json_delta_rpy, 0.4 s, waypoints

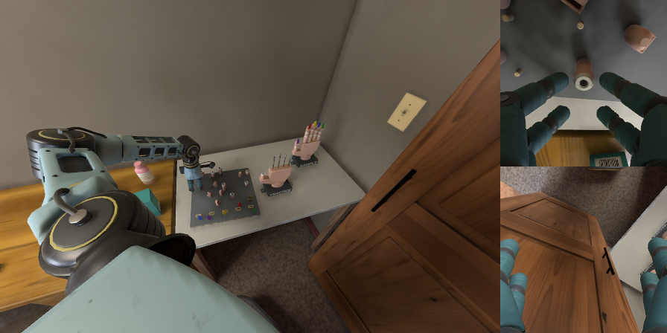R 398 -189 605, 0 0 -100, 0 100 0, 112, tips 19 -66 131, 19 66 131, -19 66 131, -19 -66 131. L 325 537 51, -7 5 -100, -57 -82 -1, 26, tips 19 22 131, 19 -21 131, -19 -21 131, -19 21 131. Base. Head 39 46. Camera 115 53 651, 54 44 -71, 63 -78 0

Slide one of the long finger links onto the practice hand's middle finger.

{"right": {"position": {"x": 0.2, "y": -0.1, "z": -0.1}, "rotation": {"roll": 0.1, "pitch": 0.0, "yaw": 0.0}}, "left": {"position": {"x": 0.1, "y": 0.2, "z": -2.0}, "grip": 0.11, "thumb": {"thumb_x": 0.0, "thumb_y": -9.0, "thumb_z": 0.1}, "index": {"index_x": 0.0, "index_y": 7.1, "index_z": 0.6}, "middle": {"middle_x": 0.0, "middle_y": 7.8, "middle_z": 0.0}, "ring": {"ring_x": 0.0, "ring_y": -7.8, "ring_z": 0.0}}, "base": {"forward": -0.1, "left": 0.0, "turn_left": 0.0}, "head": {"pan": -0.1, "tilt": 0.0}}
